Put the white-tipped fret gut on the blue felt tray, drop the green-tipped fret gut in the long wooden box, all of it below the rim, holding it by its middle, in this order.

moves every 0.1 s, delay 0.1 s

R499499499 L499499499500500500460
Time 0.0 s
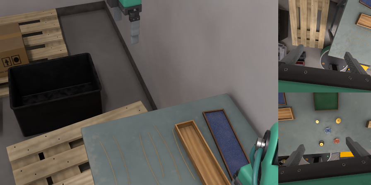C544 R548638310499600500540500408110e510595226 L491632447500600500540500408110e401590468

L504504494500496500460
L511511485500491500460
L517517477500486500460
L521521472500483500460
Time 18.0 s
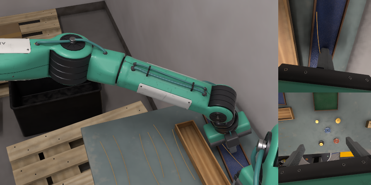C544 R548638310499600500540500408110e510595226 L567697394533594506593467518000e458624407

hold
L497487500
L494477500
L479476500499499503500
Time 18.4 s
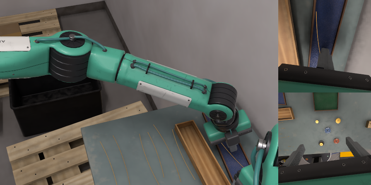C544 R548638310499600500540500408110e510595226 L567693393533594506592466518000e458623408

L463482498498498506500e489487533
L454490498498498508500e487489533
L450497497498498510500e485494529
L448500496497498511500e485499526
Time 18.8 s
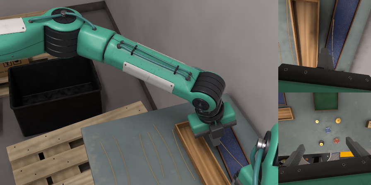C544 R548638310499600500540500408110e510595226 L551687392524597505595475521000e453616423

L447500497497498511500e483499526
L447500497497498511500e484500523
L448501497498498511500e486500519
L452507497498498509500e486503517
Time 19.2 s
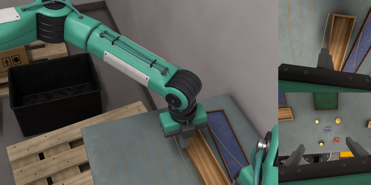C544 R548638310499600500540500408110e510595226 L531687391511599502596489524000e445615436

L458512497498498507500
L472516498498499505500
L487516500
L495510500500500501500
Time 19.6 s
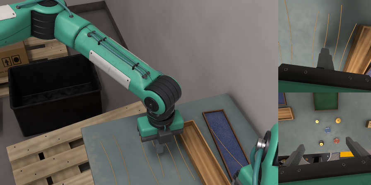C544 R548638310499600500540500408110e510595226 L514692390501600500596499526000e438617442

hold
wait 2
L499499500
hold
L500500500
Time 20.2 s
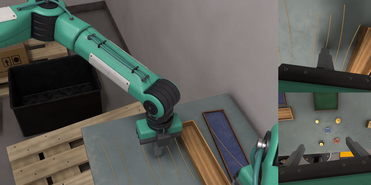C544 R548638310499600500540500408110e510595226 L513694390500600500596500526000e438618442

hold
hold
hold
L499500501500500500513
L499501503
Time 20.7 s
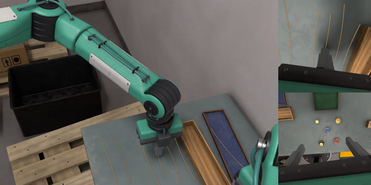C544 R548638310499600500540500408110e510595226 L513695390500600500597500526000e438618442

L498502505
L498502505
L498502504
L498503504
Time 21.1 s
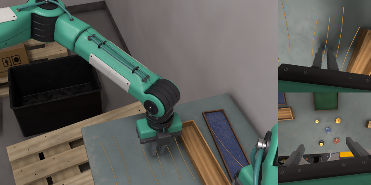C544 R548638310499600500540500408110e510595226 L513696391500600500597500526013e438619443

L498504503
L498505501
L499505500
L499504500500501500500
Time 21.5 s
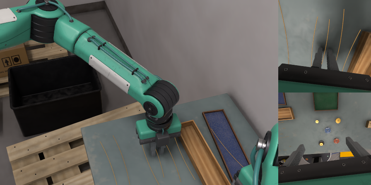C544 R548638310499600500540500408110e510595226 L513698392500600500596500526013e437620443

L499499500500500500500
hold
hold
hold
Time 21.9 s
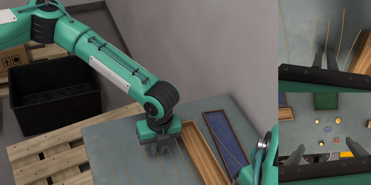C544 R548638310499600500540500408110e510595226 L513698392500600500596500526013e437620443

hold
hold
L499499500500501500487
hold
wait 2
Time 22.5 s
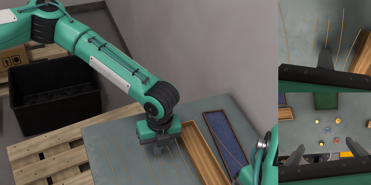C544 R548638310499600500540500408110e510595226 L513698392499600500597501525000e437620443

hold
L499490501
L499480500
L506475499
L515477497
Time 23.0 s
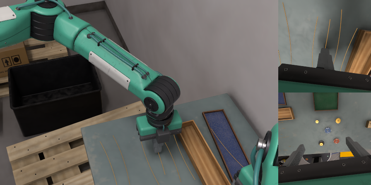C544 R548638310499600500540500408110e510595226 L513693392500600500597500525000e437619443

L513485497
hold
L499498501
hold
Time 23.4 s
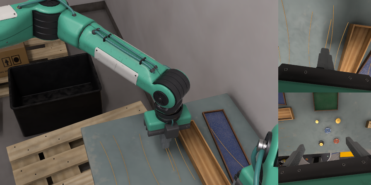C544 R548638310499600500540500408110e510595226 L518688391499600500597501525000e440616441

hold
hold
L508499498500499499500
L517498496
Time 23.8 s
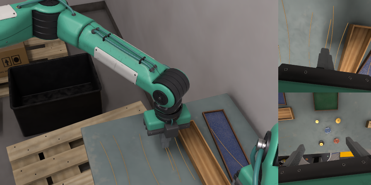C544 R548638310499600500540500408110e510595226 L518688391500600500597500526000e440616441

L524498495500498500500
L529497494500497500500e520499473
L534496492500498500500e523497466
L536497492500498499500
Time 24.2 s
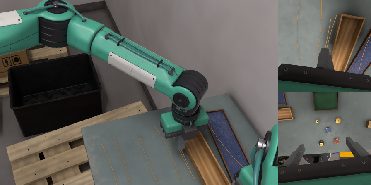C544 R548638310499600500540500408110e510595226 L530687389500600499596501529000e447616433

L530504493501498499500
L523512496501498499500
L512517498
L502519500
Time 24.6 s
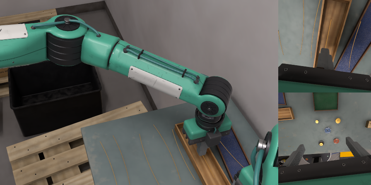C544 R548638310499600500540500408110e510595226 L542689386500600500595500531000e455618417

L498516501
L499510501
L498504500
L498500500500500500500
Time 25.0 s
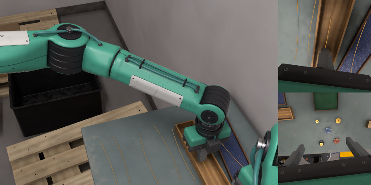C544 R548638310499600500540500408110e510595226 L543697386500600500595500531000e456622415

hold
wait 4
L498499501
hold
hold
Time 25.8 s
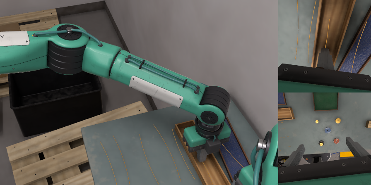C544 R548638310499600500540500408110e510595226 L543697386500600500595500532000e456622415

hold
L498498500500500500512
hold
hold
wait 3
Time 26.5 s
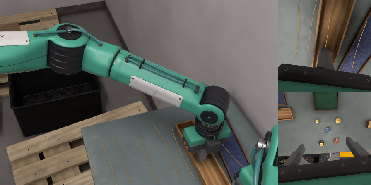C544 R548638310499600500540500408110e510595226 L543697386500600500595500532000e456622415

hold
hold
L498493501
L498482501
L497470500
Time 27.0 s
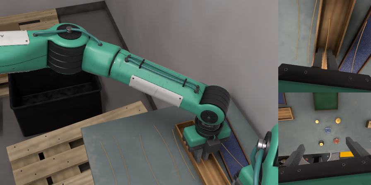C544 R548638310499600500540500408110e510595226 L543696386500600500595500532012e456622415

L494461498e500478508
L486458496
L476461493
L470469492
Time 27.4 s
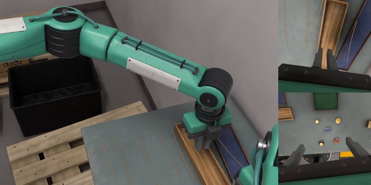C544 R548638310499600500540500408110e510595226 L540680385500600500595500531012e454612421

L471477492
L479485494
L490493497
hold
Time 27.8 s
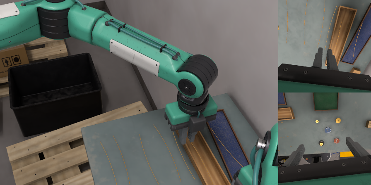C544 R548638310499600500540500408110e510595226 L529670382501600501595499531012e449607430

L499500500
hold
hold
hold
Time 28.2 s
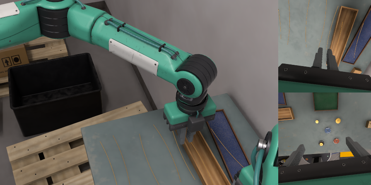C544 R548638310499600500540500408110e510595226 L529669382500600500595500531012e449607430

hold
hold
hold
hold
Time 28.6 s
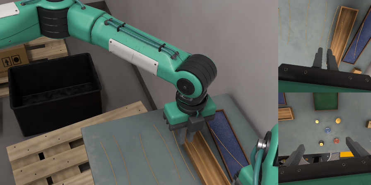C544 R548638310499600500540500408110e510595226 L529669382500600500595500532012e449607430

hold
hold
hold
hold
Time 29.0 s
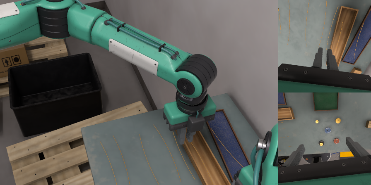C544 R548638310499600500540500408110e510595226 L529669382500600500595500532012e449608430

done
